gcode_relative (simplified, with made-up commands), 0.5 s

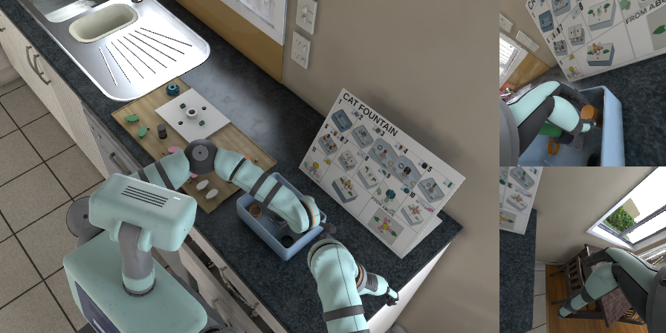R 365 -363 284, 0 0 -100, 64 -77 0, 81, tips 13 -10 103, 18 89 104, 3 90 105. L 539 -84 66, 3 -3 -100, -82 -58 -1, 22, tips 12 -21 104, 20 -56 106, 5 -56 105. Base. Camera -83 -455 1269, 43 41 -80, 69 -72 0

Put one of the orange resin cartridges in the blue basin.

T2 G91 G1 X0.0 Y0.9 Z-10.3 A0.0 B0.0 C0.0 S8.1
T2 M100 (thumb) -1.1 9.1 3.0
T2 M100 (index) 0.9 -6.2 2.2
T2 M100 (middle) 0.1 -3.6 1.6
